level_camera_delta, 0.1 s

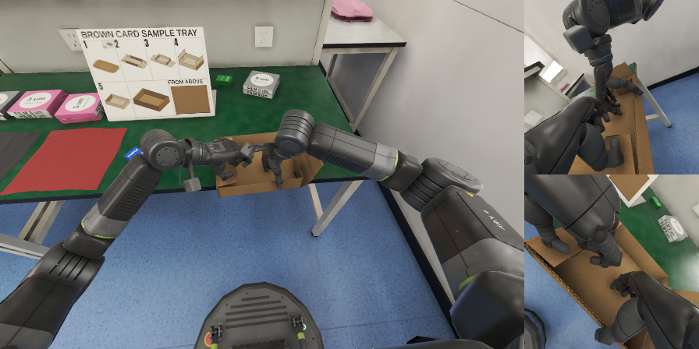R 42 498 344, 10 96 -27, -34 28 90, 80, tips 15 2 125, 21 93 126, 4 100 124, -12 91 121, -28 93 108. L -61 463 338, 24 96 14, -83 27 -48, 18, tips 18 -24 106, 17 -71 108, 6 -44 74, -10 -40 66, -22 -39 60. Base. Head -6 46. Camera 528, 1 82 58, 100 -2 0

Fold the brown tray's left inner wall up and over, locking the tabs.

R503512495495500498499t500501500i500501500m500498502r500500500l500500500 L502508500499500502499t500499500i500500500m500500500l500500500 B500500500 E499500
